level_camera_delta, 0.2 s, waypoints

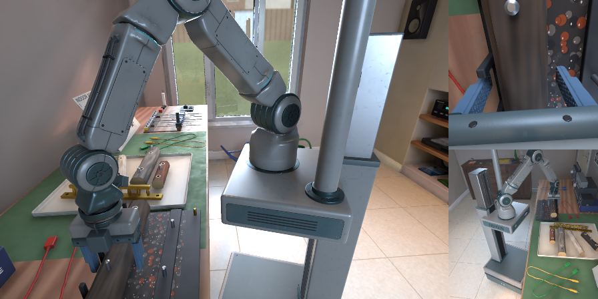R -228 405 344, 0 100 0, 100 0 7, 80. Base. Camera 461, -1 41 91, 100 2 0

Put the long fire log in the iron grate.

R500500500500500500500 B500500500
